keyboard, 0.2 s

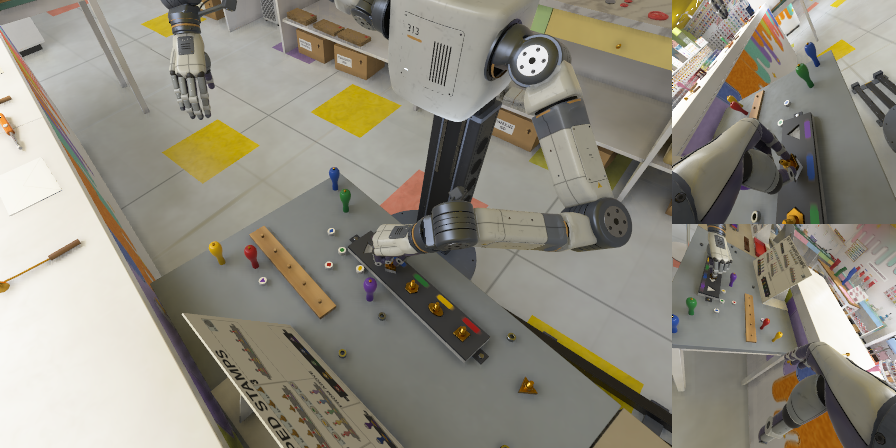R -327 525 826, 0 100 0, 7 0 -100, 96, tips 15 -12 123, 21 106 124, 4 106 125, -13 107 122, -28 104 102. L 82 728 496, -3 100 2, 88 4 -47, 3, tips 16 -34 124, 16 -59 126, 7 -44 67, -10 -42 59, -22 -41 54. Base. Camera 1638, -4 77 63, 100 5 0

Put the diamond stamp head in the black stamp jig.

L> f4 s1 q3 j1 x3
